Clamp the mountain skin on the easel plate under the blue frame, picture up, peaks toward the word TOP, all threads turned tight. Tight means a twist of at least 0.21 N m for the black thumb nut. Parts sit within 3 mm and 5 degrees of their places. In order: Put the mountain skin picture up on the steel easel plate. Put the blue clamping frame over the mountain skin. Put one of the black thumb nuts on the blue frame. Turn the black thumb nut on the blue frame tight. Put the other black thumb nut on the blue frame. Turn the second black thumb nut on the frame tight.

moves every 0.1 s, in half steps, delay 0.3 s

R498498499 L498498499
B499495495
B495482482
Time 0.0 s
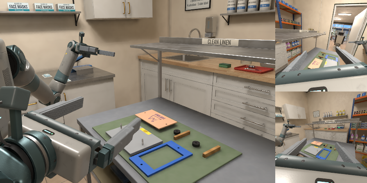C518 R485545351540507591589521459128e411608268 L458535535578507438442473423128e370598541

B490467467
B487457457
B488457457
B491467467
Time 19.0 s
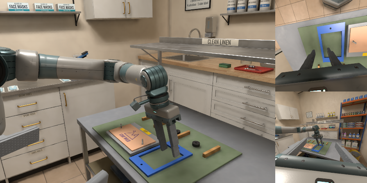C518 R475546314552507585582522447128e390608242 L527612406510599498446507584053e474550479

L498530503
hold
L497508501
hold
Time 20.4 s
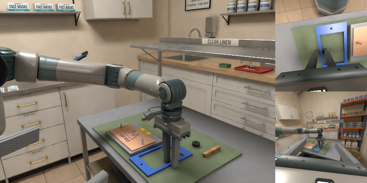C518 R475546314552507585582521447128e390608242 L527620406500600500446500584012e476554474

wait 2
L499492502
L498482503
L497456505500498500500
L494430510501494498500
L485412529501478498500
L475408550500460500500
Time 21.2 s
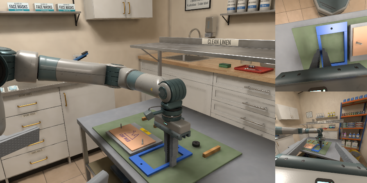C518 R475546314552507585582522447128e390608242 L527619406500600500446500584012e476553474

L462426580500436500500
L452450604499418502500
L446474619500404500500
L442488626499398502500
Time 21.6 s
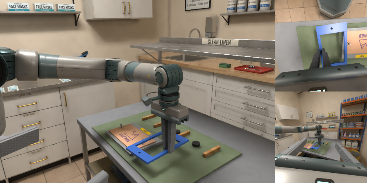C518 R475546314552507585582521447128e390608242 L524605412501600500432501573012e474547481

L439494627501396503500
L439496627501394503500
L439498627501394503500
L442498626502396501500
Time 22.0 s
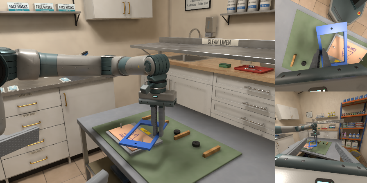C518 R475546314552507585582521447128e390608242 L515603433501600499402501521012e464547498

L446498615500406500500
L453498600500418500500
L466504570499440502500
L478510545501462503500
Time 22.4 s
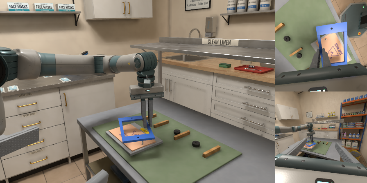C518 R475546314552507585582521447128e390608242 L506603452501600500406501466012e451547513

L490516522
L495518509
L496516502
L497510501
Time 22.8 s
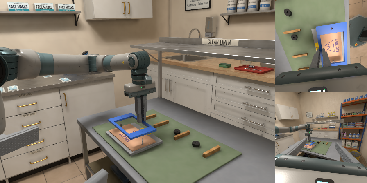C518 R475546314552507585582521447128e390608242 L503605460501600500416501446012e443548519

hold
hold
hold
hold
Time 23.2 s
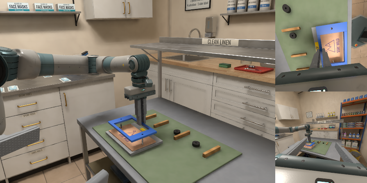C518 R475546314552507585582521447128e390608242 L503607460501600500416501446012e443549519

hold
L497498498
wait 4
L497498498499498502500
L496500495
L496504495
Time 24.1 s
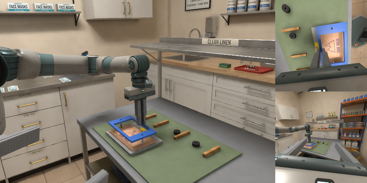C518 R475546314552507585582521447128e390608242 L503607460500600500416500446012e443549519

L497508498
L497510501
L497510501
L497510501
L497510501
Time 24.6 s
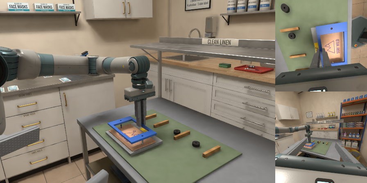C518 R475546314552507585582521447128e390608242 L503609459500600500416500446012e443550519

L497510501
L498512499
L498512499
L498510499
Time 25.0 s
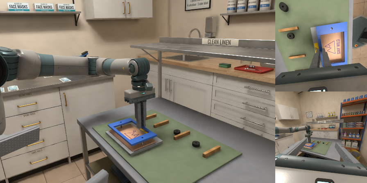C518 R475546314552507585582521447128e390608242 L503610459500600500416500445012e443551519

L498510499
L498510499
L498510499
L498510499
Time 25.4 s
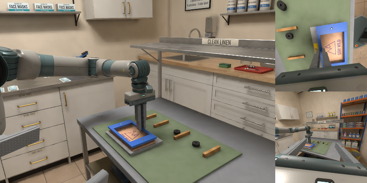C518 R475546314552507585582521447128e390608242 L503613459500600500416500445012e443552519

L498510499
L497510501
hold
L497504501
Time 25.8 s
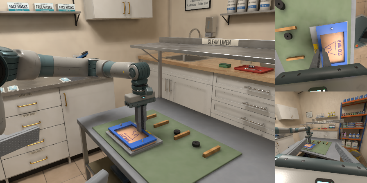C518 R475546314552507585582521447128e390608242 L503615459500600500416500446012e442553519

hold
L498496499500500500500
hold
hold
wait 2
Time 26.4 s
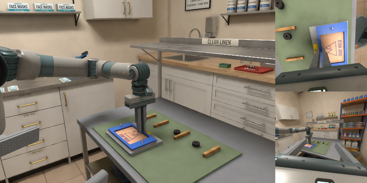C518 R475546314552507585582521447128e390608242 L502615459500600500416500446012e442553519

hold
L497498501501500498540
hold
L497500501
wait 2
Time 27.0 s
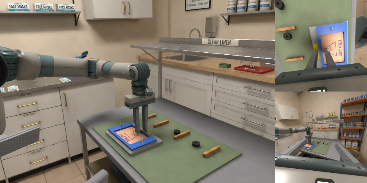C518 R475546314552507585582521447128e390608242 L502615459501600500416500446052e442553519

hold
L498492499
L498484499500498500500
L501468498
L506454497499492497500
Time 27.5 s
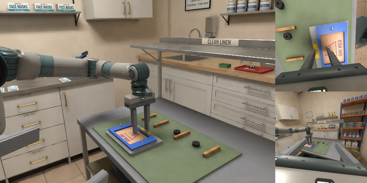C518 R475546314552507585582521447128e390608242 L502616459500600500416500446052e442553519

L528450488499476490500
L552454475496456479500
L586466460493432468500
L612478448487410460500
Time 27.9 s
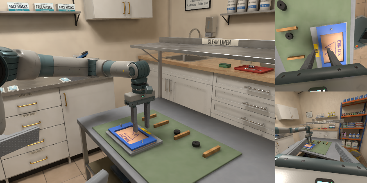C518 R475546314552507585582521447128e390608242 L504610459502600500418502442052e443551519

L631488440480396456500
L640494436471390455500
L641496434467388462500
L638496435461388472500
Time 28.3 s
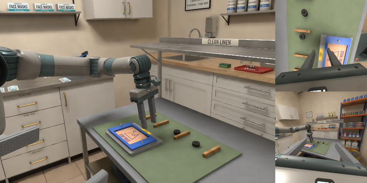C518 R475546314552507585582521447128e390608242 L517606453517598500444510418052e449553514

L631496435459392483500
L622496439461400491500
L597498450468420495500
L571500463476440497500
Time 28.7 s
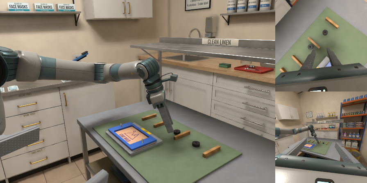C518 R475546314552507585582521447128e390608242 L541605441537593499510495401052e458560501

L540502479485464498500
hold
L507500500
hold
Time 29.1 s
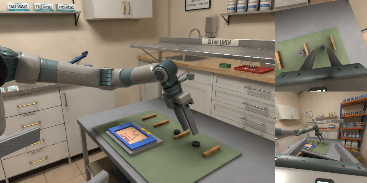C518 R475546314552507585582522447128e390608242 L554605435538592500544481412052e466562489

hold
hold
L497498501
hold
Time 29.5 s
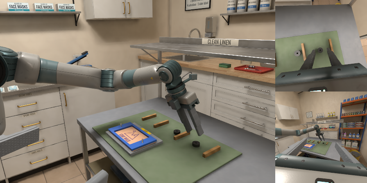C518 R475546314552507585582521447128e390608242 L556606434539592499548479415052e466562488

hold
hold
L496500502
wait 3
L499498502501500503500
L499500502499500509500
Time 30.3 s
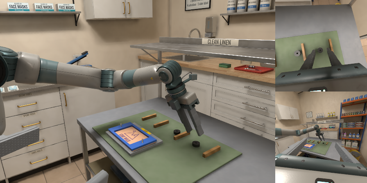C518 R475546314552507585582521447128e390608242 L556606434539592499548479415052e466563488

L502504501500500523500
L502508501500500535500
L504518500500500547500
L503526499501500549500
L501538498501500545500
